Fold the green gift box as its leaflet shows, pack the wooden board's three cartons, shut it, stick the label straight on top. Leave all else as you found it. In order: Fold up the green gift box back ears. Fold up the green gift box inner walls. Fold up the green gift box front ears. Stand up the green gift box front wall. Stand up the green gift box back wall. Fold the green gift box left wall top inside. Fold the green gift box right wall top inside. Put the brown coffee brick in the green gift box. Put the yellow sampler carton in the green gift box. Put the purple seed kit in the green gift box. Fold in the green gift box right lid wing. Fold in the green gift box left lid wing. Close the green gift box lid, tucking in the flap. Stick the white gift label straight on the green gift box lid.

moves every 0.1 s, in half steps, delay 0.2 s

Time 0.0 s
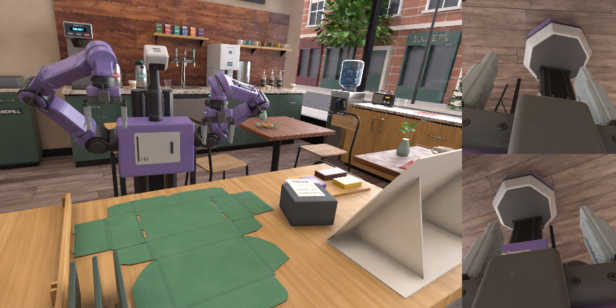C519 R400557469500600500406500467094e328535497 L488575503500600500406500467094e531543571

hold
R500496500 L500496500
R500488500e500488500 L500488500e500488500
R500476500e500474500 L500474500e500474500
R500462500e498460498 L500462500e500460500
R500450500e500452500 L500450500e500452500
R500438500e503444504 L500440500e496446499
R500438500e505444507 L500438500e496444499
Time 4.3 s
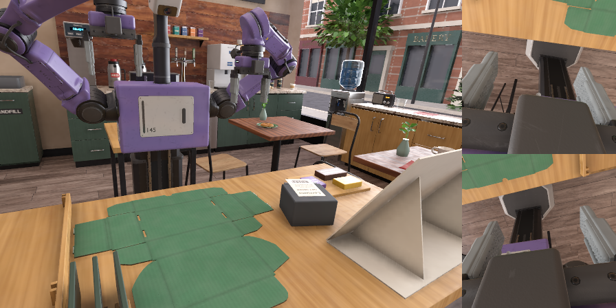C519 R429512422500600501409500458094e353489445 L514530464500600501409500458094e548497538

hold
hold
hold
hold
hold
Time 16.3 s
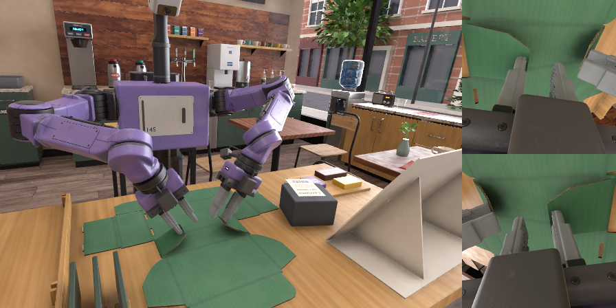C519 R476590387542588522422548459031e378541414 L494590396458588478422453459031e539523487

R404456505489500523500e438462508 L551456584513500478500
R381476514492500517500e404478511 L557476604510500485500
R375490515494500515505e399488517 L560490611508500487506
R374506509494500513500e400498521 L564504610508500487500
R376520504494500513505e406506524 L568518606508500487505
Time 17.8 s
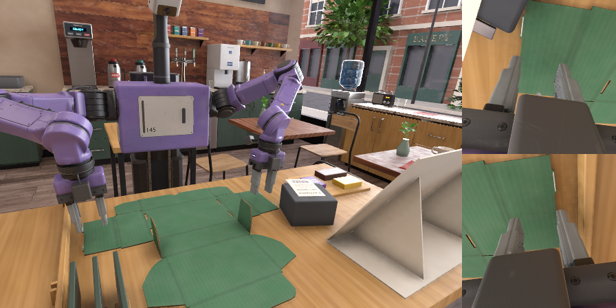C519 R422595386509599505412510454042e344534424 L525594440491600496412490454042e552509518

R498516498 L504520501
R496532497 L506536503
R496538499 L505540505
R500532500 L502532502
R508518503 L490516497
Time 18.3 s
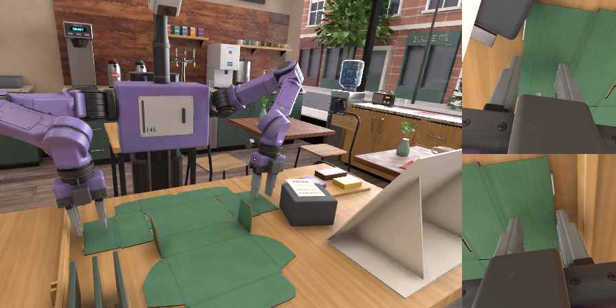C519 R422598386509600505412510454042e344535424 L526598440491600496412490453042e553510517

R517506508 L483506492
R517498508 L483500492
R513492506 L487494492
R513482506 L487482492
R515472510 L487472492
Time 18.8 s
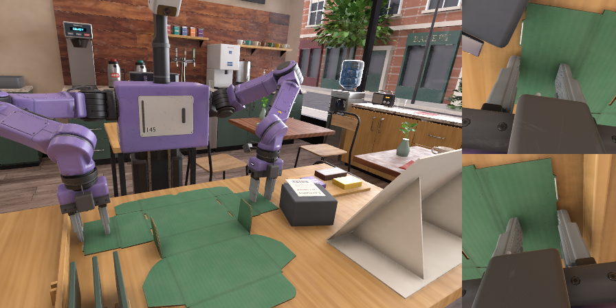C519 R423601387508600504412508454044e345536423 L525601440493600496412492453045e552510515

R517464512 L483464494
R520462515503498496507 L479462491497500504507
R526464516e511492495 L474462486497500506500
R532464516505500493500 L468462484497500508500
R540464519508500483500 L462462479492500517500e507504511
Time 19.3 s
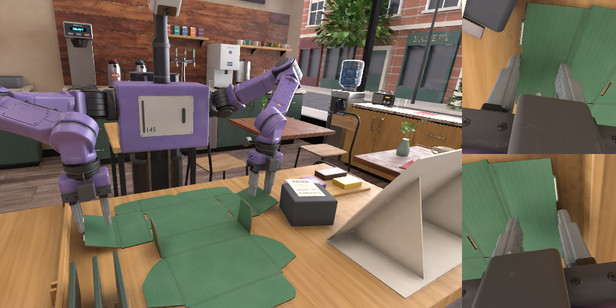C519 R424594387506600503411507454044e346533423 L524595440494600497412493454045e550507515

R545464524514500472500 L455462476486500526500e518518519
R553468527519498464500 L447470473481500536500
R559478530521498462500 L441478470481500540500
R560490532523500461500 L440490468480500542500
R559502530523500461510 L438502467480500542500
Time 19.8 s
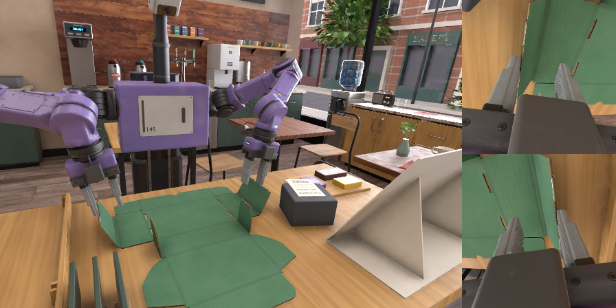C519 R432584391521597510414523455042e346532423 L516585435480597489414477455043e551507517

R555516528523500461500 L443518470480500542500
R551530527521500462500 L449530473481500538500
R545542524516502472500e498540498 L457540474486500528500
R538536519 L464536479
R515510510498500502490 L483510492500500498500
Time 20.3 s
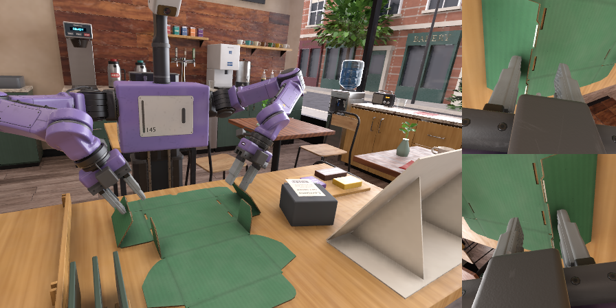C519 R444586398547585525425553461052e345537424 L504586429453585476425448460042e556516518

R492476497492500515500 L505474505506500487500
R466446483487500522500 L532444518511500477500e488456515
R450434481486500526500 L544434532514500474500e487452522
R442446510486500526500 L525446554514500472500e488452533
R443466549488500527500 L494466574514500474500e485452536
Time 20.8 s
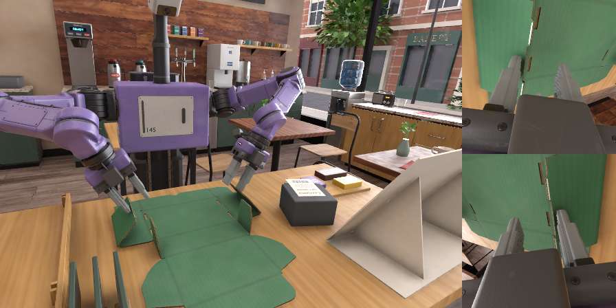C519 R444584398542588522422547459042e346537423 L504584429458588479422453459042e555515517

R443490579489500525500 L468488590513500476500e485456536
R444506587487500524500 L461504596513500476500e484460530
R449532580489500525500 L464532588513500476500
R459556565489500525500 L472558571513500476500
R475580539489500525500e501514496 L484582544513500478500
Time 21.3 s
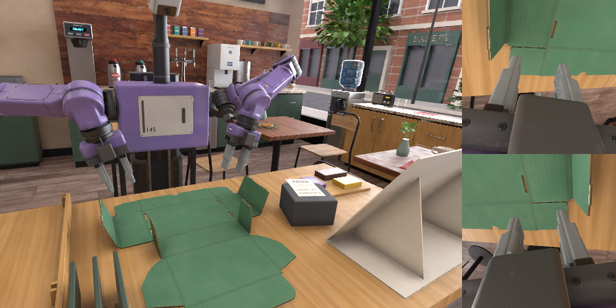C519 R431579410524596512415527456042e339531428 L501579446476596487415473455042e552505524

R488590517489498523500 L493588519513500480500
R496566503494498515500 L499566506510500485500
R500532500
hold
hold
